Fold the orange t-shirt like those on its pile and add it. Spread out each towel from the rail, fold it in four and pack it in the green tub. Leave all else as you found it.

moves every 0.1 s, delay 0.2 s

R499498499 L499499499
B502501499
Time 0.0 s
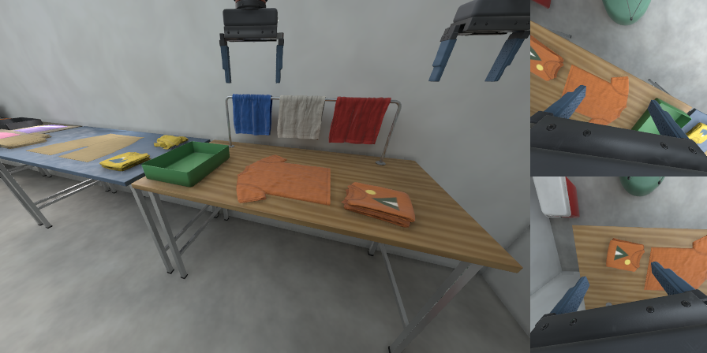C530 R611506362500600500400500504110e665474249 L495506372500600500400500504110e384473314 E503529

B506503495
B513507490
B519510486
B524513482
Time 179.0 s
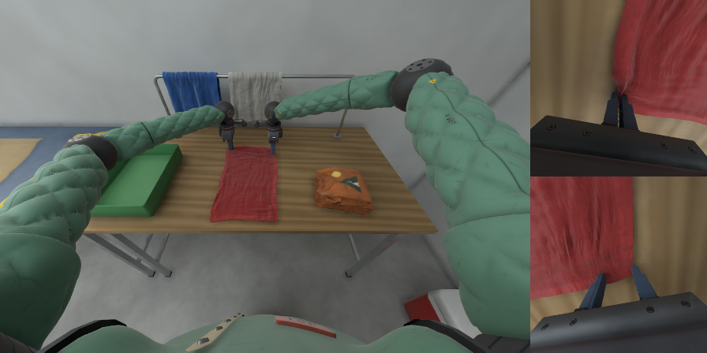C548 R511653438500600500498500600046e597543361 L454655442500600500502500400004e377584342 E500546

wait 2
R501499499
R501501499
R501503499
R500504499
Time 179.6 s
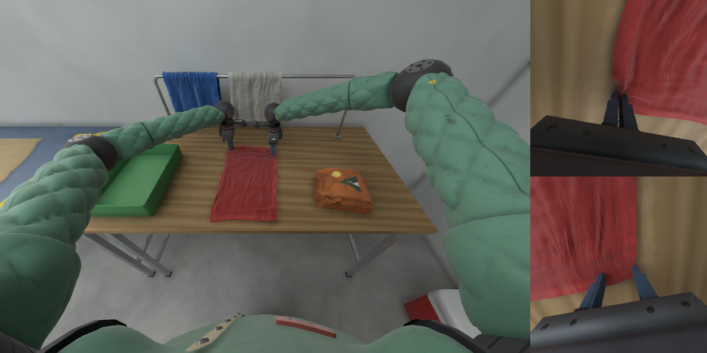C548 R511654437500600500498500600046e598543361 L454655442500600500502500400004e377584342 E500546

R500504499
R501504499
hold
hold
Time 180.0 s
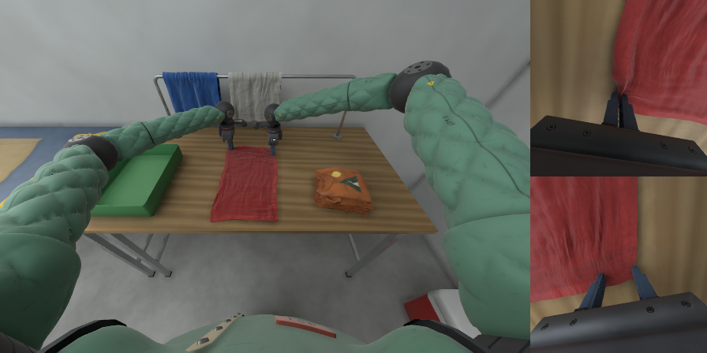C548 R511655437500600500498500600046e597544361 L454655443500600500502500400004e377585342 E500546

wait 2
R501503499501500499497
R501503498
hold
R501503497500500500497
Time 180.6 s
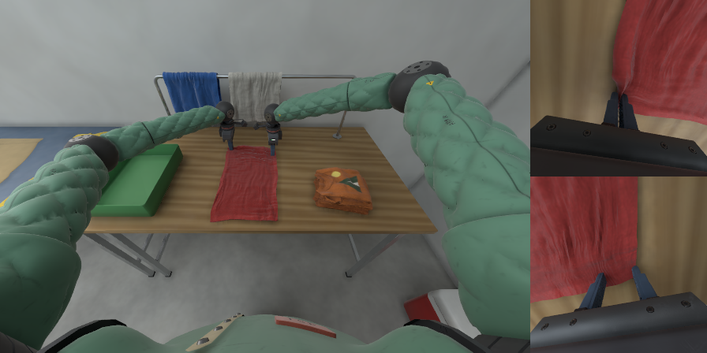C548 R511655437501600500498500600045e597544362 L454655443500600500502500400004e378585343 E500546

hold
R501503497500500501497
R501503496
R501503496500500500497
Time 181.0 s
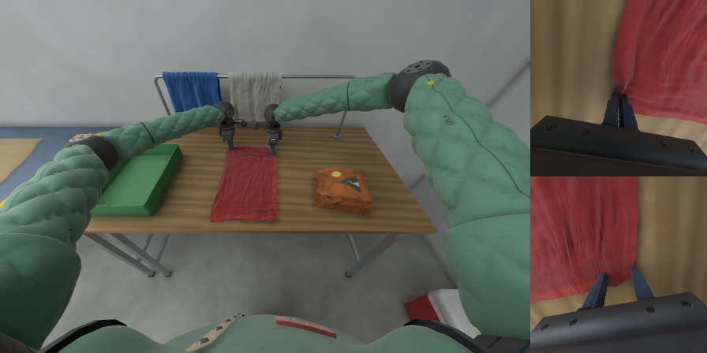C548 R511655437501600500498500600038e597544362 L454655443500600500502500400004e378585342 E500546

hold
R501503496500500500497
hold
R501504496500499500497
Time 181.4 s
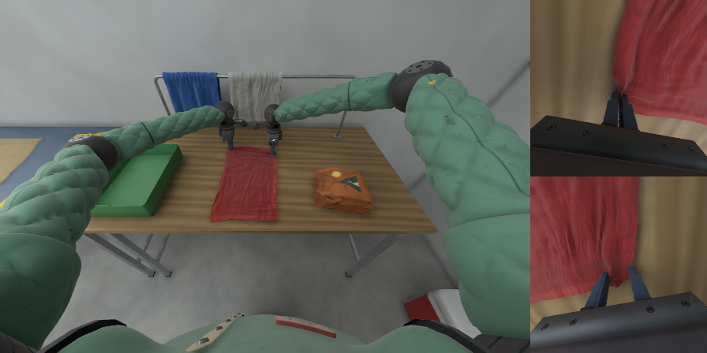C548 R511655436500600500498500600032e598544361 L454655443500600500502500400004e378585342 E500546

hold
R501503497500500500497
hold
R501503497500500500497
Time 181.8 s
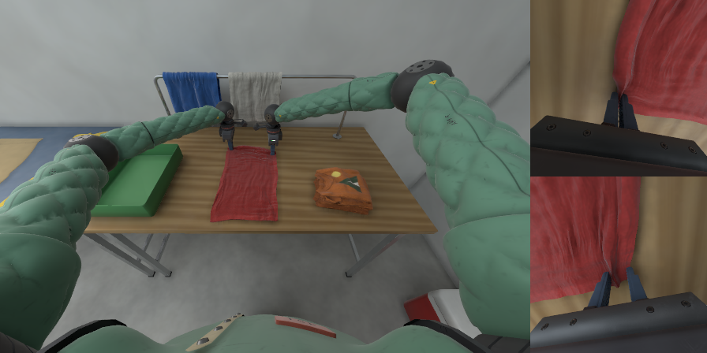C548 R511655436500600500497500600026e598543361 L454655443500600500502500400004e378585342 E500546

hold
R501504498500500500497
hold
R501503498500500499497
